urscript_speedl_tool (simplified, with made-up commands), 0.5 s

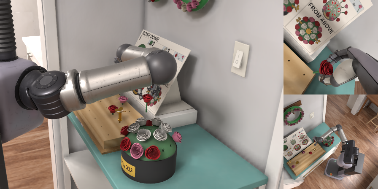R 36 486 1143, -1 100 1, 89 1 45, 35, tips 13 14 104, 20 61 105, 5 62 105, -8 35 47. Base. Camera 1503, 1 39 92, 100 -3 0

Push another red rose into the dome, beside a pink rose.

speedl(in_tool([-0.221, 0.025, -0.119, 0.41, 0.47, 0.17]), a=5)
rq_move(191)
set_thumb([0.000, 0.000, 0.000])
set_index([0.000, 0.000, 0.000])
set_middle([0.000, 0.000, 0.000])
set_ring([0.000, 0.002, -0.002])
set_base([0.000, 0.000, 0.000])
